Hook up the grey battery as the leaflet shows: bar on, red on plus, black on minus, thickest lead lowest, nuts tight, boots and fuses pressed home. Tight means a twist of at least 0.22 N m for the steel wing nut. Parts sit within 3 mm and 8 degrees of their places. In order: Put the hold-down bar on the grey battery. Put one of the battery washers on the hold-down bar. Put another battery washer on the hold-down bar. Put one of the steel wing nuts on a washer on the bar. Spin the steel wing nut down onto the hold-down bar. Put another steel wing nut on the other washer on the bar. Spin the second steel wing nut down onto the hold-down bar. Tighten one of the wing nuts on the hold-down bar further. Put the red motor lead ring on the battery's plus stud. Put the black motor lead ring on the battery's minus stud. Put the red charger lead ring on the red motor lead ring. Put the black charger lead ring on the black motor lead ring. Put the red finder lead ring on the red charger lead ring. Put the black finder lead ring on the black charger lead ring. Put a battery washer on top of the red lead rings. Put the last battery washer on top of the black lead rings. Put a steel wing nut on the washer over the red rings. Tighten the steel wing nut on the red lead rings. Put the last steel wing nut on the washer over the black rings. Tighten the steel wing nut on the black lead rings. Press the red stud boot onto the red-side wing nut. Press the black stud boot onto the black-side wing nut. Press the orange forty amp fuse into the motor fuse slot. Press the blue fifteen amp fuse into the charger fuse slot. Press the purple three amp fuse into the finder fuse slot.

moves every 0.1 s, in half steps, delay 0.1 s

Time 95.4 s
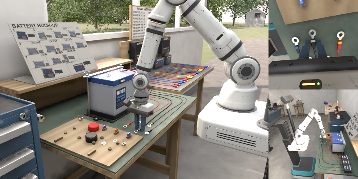C516 R501617486500600500420500561020e533471483

hold
hold
hold
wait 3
R500478500
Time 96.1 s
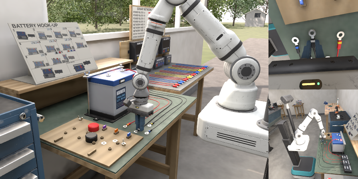C516 R501617486500600500420500561011e533471483

R500452502500502500500
R492414514500516502500
R483388526500532500500
R475374535500546500500
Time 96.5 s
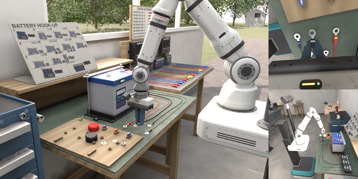C516 R500604488499600500426499567011e546461483

R471372541500554500500
R469374547500556498500
R464378553500558498500
R456386563500560500500
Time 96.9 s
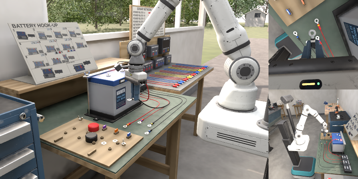C516 R494577497499600500457500590011e561453484

R448398574500564500500
R437416588500566498500
R431436598500566498500
R431460598500560500500
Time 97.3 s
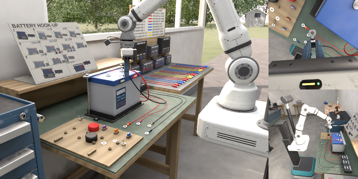C516 R484557511499600500497500600011e561453488

R439482588502550502500
R454512567502536500500
R471534543500522500500
R485538520500510502500
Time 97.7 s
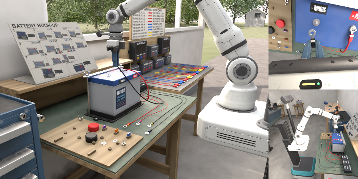C516 R472553530500600500534500594011e551460497

R496528506
R500514500
hold
hold
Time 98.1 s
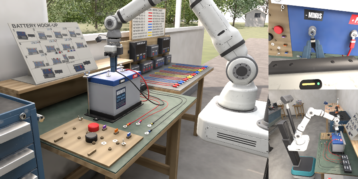C516 R470559532499600500538500593011e548463499

R502500500
hold
R500502500
R500504500
R500506500
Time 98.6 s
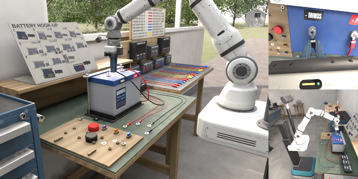C516 R470560532499600500538500593011e548463499

R500510500
R500510500
R500510500
R500510500
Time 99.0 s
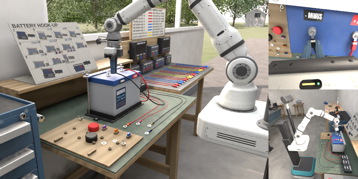C516 R470562532499600500538500593011e547463499

R502512500
R502512500
R500510500
R500510500
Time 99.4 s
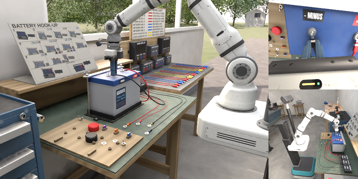C516 R470564532499600500538500593011e546464500

R500508498
R500504500
R500502500
hold
hold
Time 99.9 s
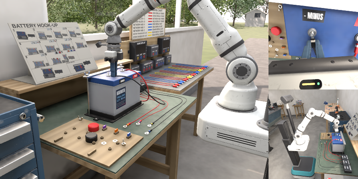C516 R470565532499600500538500593011e546464500

R500500500500500500529
hold
hold
hold
hold
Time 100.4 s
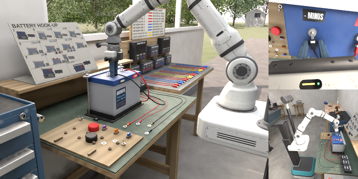C516 R470565532499600500538500593036e546464500

hold
hold
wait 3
R502476500
R502448498500498500500
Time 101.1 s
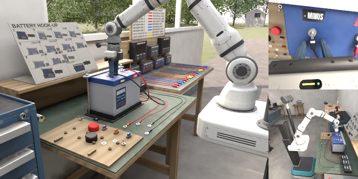C516 R470565532499600500538500593040e547464499

R510412486500486500500
R521390469500472500478
R536394445500460500500
R548422427500452500500
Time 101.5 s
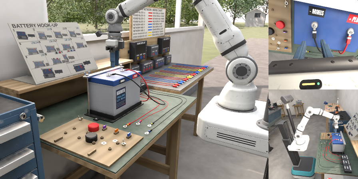C516 R473545528499600500524500597039e557456493

R552470424500446498500
R550516427500442498500
R542570437500442500500
R536610449500444500500
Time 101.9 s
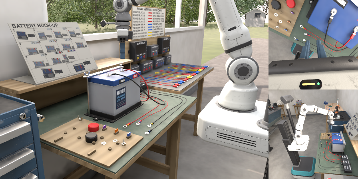C516 R484542512499600501483499599018e567450486

R527630461500448498500
R521636471500454500500
R517638474500454500500
R517638478500452500500
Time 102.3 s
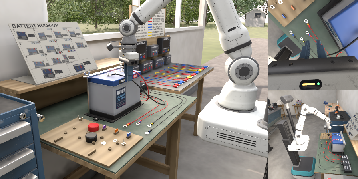C516 R489571504499600500448499585018e557455487

R513630480500452500500
R511618482500456500500
R502598490500468500500
R496578500500482502500
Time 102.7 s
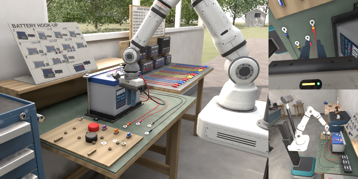C516 R492598500500600500422500563018e542465489

R492552506
R492530506
R496514502500500500500
hold
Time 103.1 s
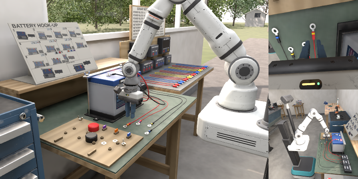C516 R490609501499600500419499559018e536470490

hold
hold
hold
R498512500
R500526500
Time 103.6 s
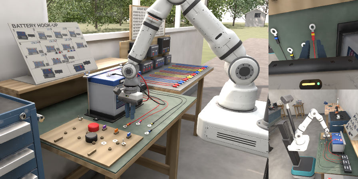C516 R490609501499600500419499559018e536470490

R500534500
R500532500
R500524500
R502516500
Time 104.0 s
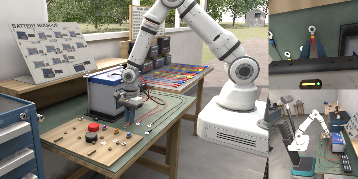C516 R490616501499600500419499559018e531475491

hold
hold
R500500500500500500482
hold
hold
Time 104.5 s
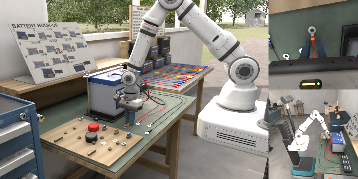C516 R490617501499600500419499559018e531476491

hold
hold
hold
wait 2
R504482498
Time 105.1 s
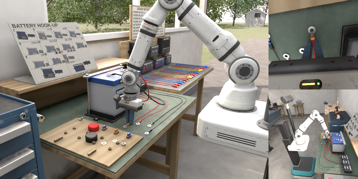C516 R490617501499600500419499559009e531476491

R508458494
R512422496500504500500
R512394500500510500500
R508376506500516500500
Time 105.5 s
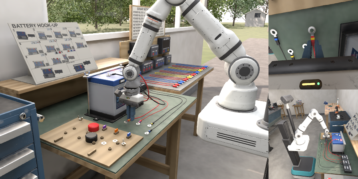C516 R492605500499600500421499561009e541465489

R502372512500518498500
R498372516498520498500
R497372522498520500500
R497378538500522500500
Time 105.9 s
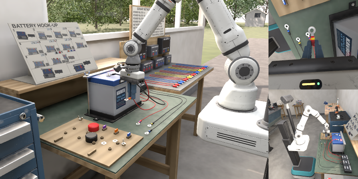C516 R492578503499600500430499571009e560453487

R496388558500524498500
R493408584500526498500
R493428604500526500500
R492456618500524500500
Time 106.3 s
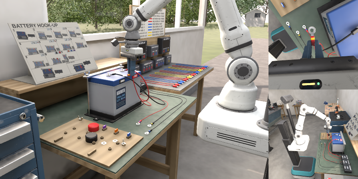C516 R491555517499600500444500583009e567451490

R492478626502522500500
R490494630502520500500
R492500628502520500500
R492506618502518500500
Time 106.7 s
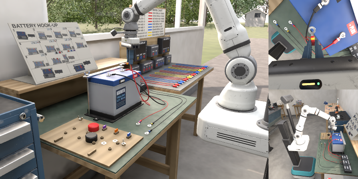C516 R490550544499600500458500591009e562455502

R493510600502516500500
R496526570500510500500
R497540544500506500500
R497538520
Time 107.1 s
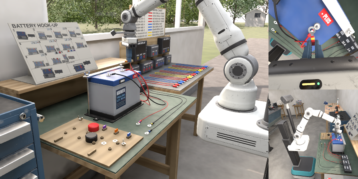C516 R489553562499600500467500594009e558460510

R500528506
R502512498502500500500
R500504498
hold
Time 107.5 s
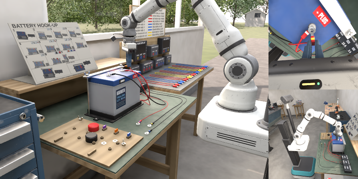C516 R489559564499600500468499595009e556463512

R500500500
hold
hold
hold
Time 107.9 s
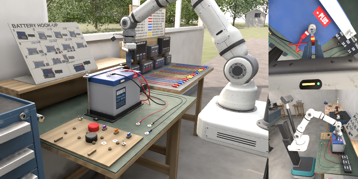C516 R488559564499600500468499595009e556463512

R500500500
R500504500
R500506500
R500508500
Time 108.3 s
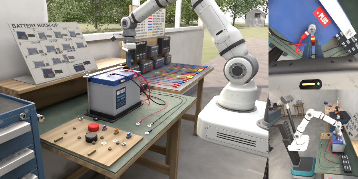C516 R488560564499600500468499595009e555463512

R500510500
R500510500
R500510500
R500510500
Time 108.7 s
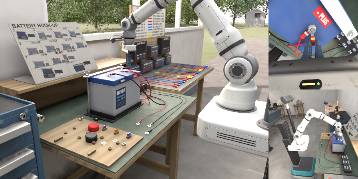C516 R488562564499600500468499595009e555463513

R500510500
R500510500
R502510500
R500500500
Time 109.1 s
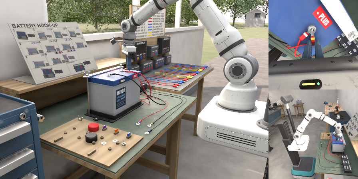C516 R488563564499600501468499595009e554464513

hold
hold
hold
hold
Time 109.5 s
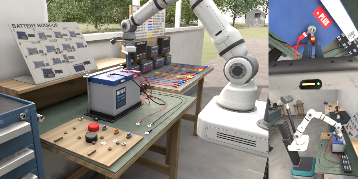C516 R488563564499600500468499595009e554464513

hold
R500500502500500500515
R500500506
hold
hold
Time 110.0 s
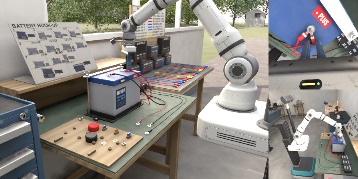C516 R488563565499600500468500595020e554464514

hold
hold
hold
hold
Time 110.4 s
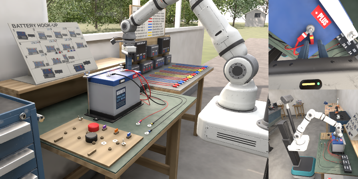C516 R488563565499600500468499595024e554464514

hold
hold
hold
hold
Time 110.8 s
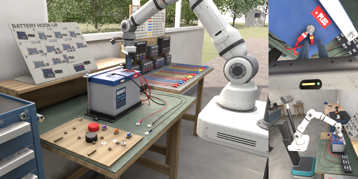C516 R488563565499600500468499595024e554464514

R500478500
R500456496
R509448482500496500500
R521456461500492500494
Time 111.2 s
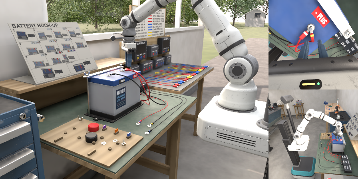C516 R489556564499600500467499594024e557462511

R536476427500486500500
R551498397500480500500
R558512380500478500500
R560518378498476500500
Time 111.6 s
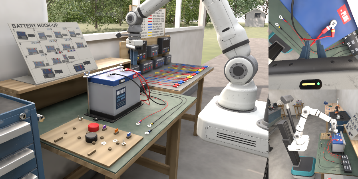C516 R498555544499600501455499589018e568452499

R558532382498474500500
R555550386500472498500
R551572395500472498500
R545590409498472500500
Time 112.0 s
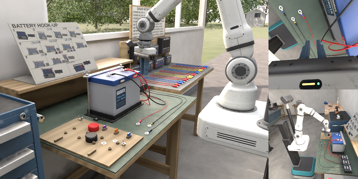C516 R510565519499600501438499578018e575448488

R536608427498472500500
R528618443498474500500
R521618455498478500500
R517610466500480500500
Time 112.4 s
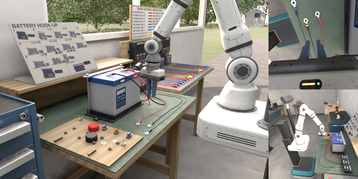C516 R517590506499600500424500565018e563452490

R511594478500486500500
R506574488500492500500
R504550496
R502532498
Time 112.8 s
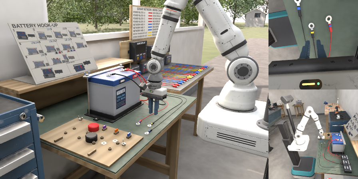C516 R518607503500600500419500559018e549461493

hold
R500504500
hold
hold
R500512500500498500500
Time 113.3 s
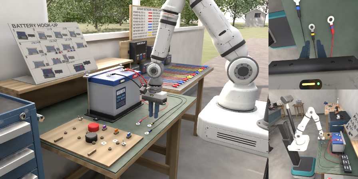C516 R518609503499600500419500559018e547462494

R500526500500494500500
R498534500500494500500
R498532500
R500524500500498500500
